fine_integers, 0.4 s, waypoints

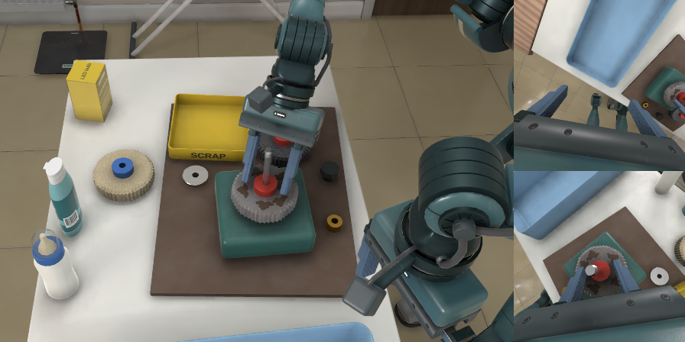R 535 -112 116, 38 37 -85, 70 -71 0, 51. L 543 198 253, 0 0 -100, 0 -100 0, 110. Base. Camera 813 379 804, -30 -57 -76, -91 42 5
53477,-11208,11623,-26290,-10783,-7459,5050,54301,19833,25276,31410,11,7,11000,0,0,0

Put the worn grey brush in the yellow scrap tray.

53481,-11213,11620,-26292,-10783,-7456,3072,54298,19830,25275,31411,9,7,11000,-4,8,1
